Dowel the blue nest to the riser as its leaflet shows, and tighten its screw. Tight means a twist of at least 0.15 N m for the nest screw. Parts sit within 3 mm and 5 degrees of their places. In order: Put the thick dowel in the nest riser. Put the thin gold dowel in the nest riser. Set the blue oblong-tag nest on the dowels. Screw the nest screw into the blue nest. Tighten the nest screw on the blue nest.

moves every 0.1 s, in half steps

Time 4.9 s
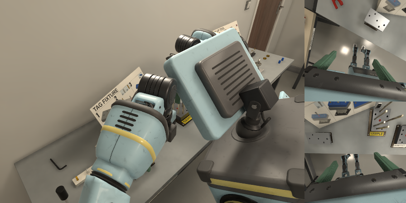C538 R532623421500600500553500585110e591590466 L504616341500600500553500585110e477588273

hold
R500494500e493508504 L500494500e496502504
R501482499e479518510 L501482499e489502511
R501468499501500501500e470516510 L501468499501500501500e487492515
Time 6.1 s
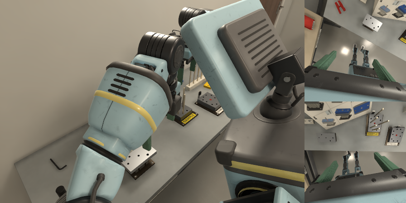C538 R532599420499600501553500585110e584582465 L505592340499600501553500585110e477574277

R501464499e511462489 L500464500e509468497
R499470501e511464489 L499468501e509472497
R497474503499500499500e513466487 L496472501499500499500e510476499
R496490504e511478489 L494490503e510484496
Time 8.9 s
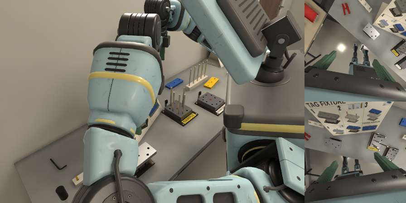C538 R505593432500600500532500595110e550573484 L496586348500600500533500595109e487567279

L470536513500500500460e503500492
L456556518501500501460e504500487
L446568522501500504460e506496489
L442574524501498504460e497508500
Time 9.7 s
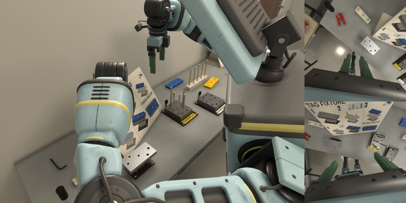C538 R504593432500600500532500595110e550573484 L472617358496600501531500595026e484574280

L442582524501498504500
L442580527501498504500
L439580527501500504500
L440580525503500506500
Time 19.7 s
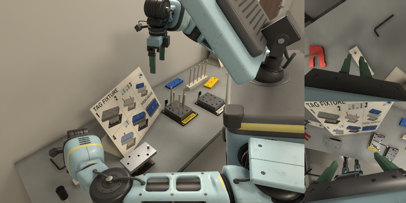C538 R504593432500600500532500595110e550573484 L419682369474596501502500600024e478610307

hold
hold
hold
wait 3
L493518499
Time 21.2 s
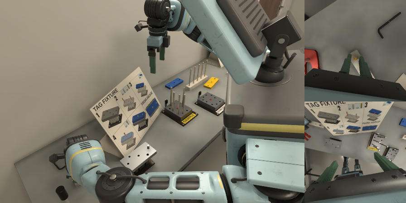C538 R504593432500600500532500595110e550573484 L417690368473596500502500600022e479615311

hold
hold
hold
hold
R506514520500504500468e524492516 L500486500
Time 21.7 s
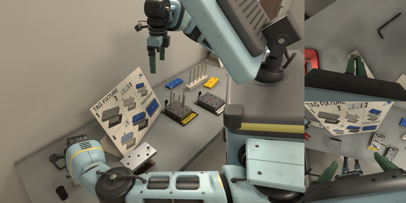C538 R504593432500600500532500595110e550573484 L417690369473596500501500600007e479615311

R511528542500508500500e549490533 L506474500e496478490
R515540564500518503500e568488543 L523468503e493472479
R518548572501530504500e579488543 L545474506
R518552575501536504500e575498539 L568476509
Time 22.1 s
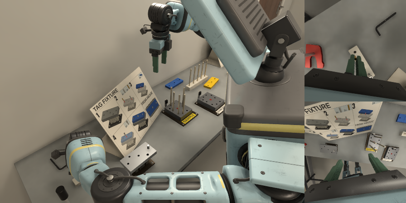C538 R507602444499600500545500589078e564571493 L422684369473596500501500600007e478610306

R518550575503536506500 L582472509
R517554576504536504500 L590472512
R517554576503538503500 L595472513
R518554575503538503500 L595468516499500501500e497476486
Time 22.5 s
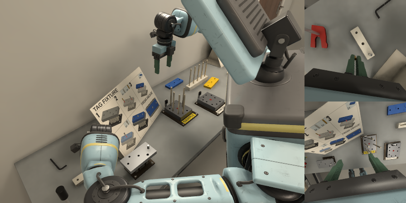C538 R511613461496600503568500573078e577577500 L441678371473596500501500600007e478606298

R518554575504538504500 L595466516e497476494
R518554575506538503500 L593464515499500499500e499480501
R518554575506538503500 L590464515e500482506
R517554574506536503500 L579474515e500486511
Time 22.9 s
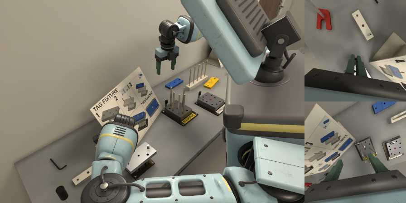C538 R515625478495600508586500550078e587584504 L462670374472596500502501600007e477601298

R517556576506538503500 L568484512
R515556575504538501500 L544494507
R518556575504538501500 L524504504
R518554575507538501500 L510508501
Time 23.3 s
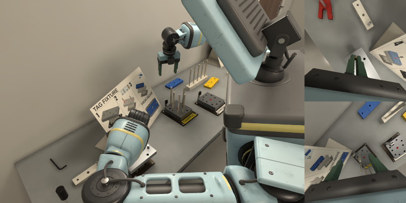C538 R518638495497599512597500523078e595590506 L472668376473596499502501600007e477601300

R519554574507536501500
R519554574506536500500
R519556576506538500500
R519556576506538500500
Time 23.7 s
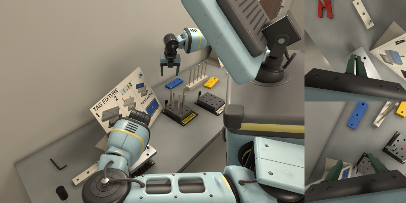C538 R523650511501599517600500495078e599594506 L473669376473596499502501600007e477601300

R519554574506538500500
R521554575506538500500
R521554575506538500500
R519554574506536497500
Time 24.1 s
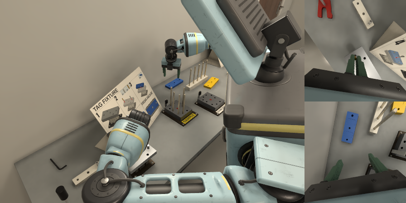C538 R527662528507598519594500466078e599598506 L472669376473596499502501600007e477601300

R519554574506536497500e475506500
R521554572506536497500
R521552569504536499500
R522558568504534499500
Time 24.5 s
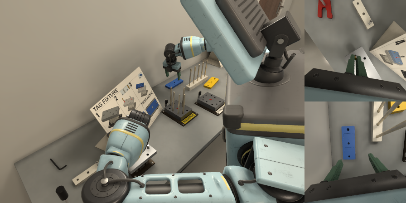C538 R531674544515597519581499441078e593600506 L472669376473596499502501600007e477601300

R519560565504530499500
R517552548504518499500
R510538527501506499500
R506522511500502500500
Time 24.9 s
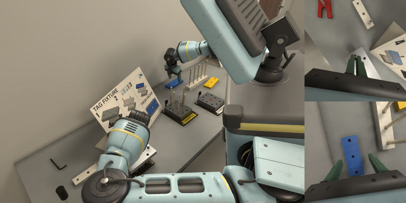C538 R535686555519596518571500429078e586605505 L472669376473596499502501600007e477601300

hold
hold
hold
hold
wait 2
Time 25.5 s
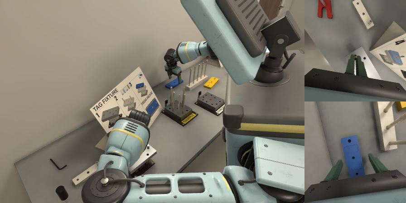C538 R535687555519596519571500429078e585606505 L472669376473596499502501600007e477601300

L499504501
L497506503
L497508503
L499506501
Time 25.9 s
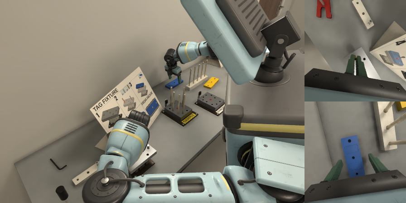C538 R535687555519596519571500429078e585606505 L472670376473596499502501600007e477602300

L501508501
L501510501
L500512500
L500514500
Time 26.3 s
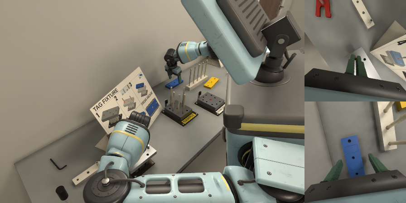C538 R535686555519596519571500429078e585606505 L472672376473596499501501600007e477603301

L500520500500500500500
L500516500
L500508500
hold
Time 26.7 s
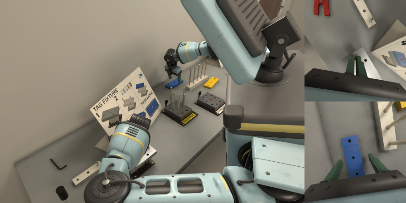C538 R535686555519596519571500429078e585606505 L472674376472596499501501600007e477604301

hold
hold
R493510504
R490520507
R494524508
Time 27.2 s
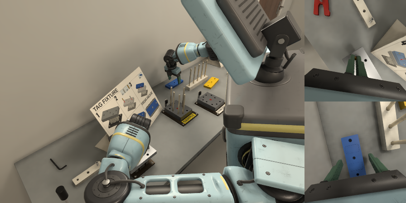C538 R534689556519596519571500429078e583607504 L472674376472596499501501600007e477605301

R500524508
R501522507
R501518504
R501512501
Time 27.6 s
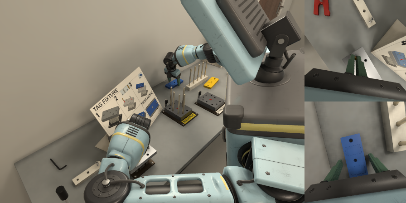C538 R535694557519596519571500429078e580610503 L472674376472596499501501600007e477605301

R500504500
hold
R500500500501500499460
R500500500501500499460
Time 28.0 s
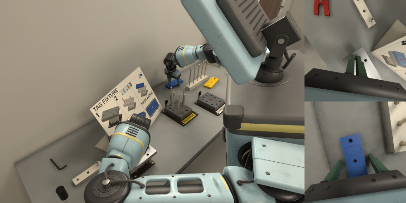C538 R535694557519596519571500429076e580610503 L472674376472596499501501600007e477605301

R499500501500500500460
R499500501500500500460
R500500500500500500490
R500500500500500500490
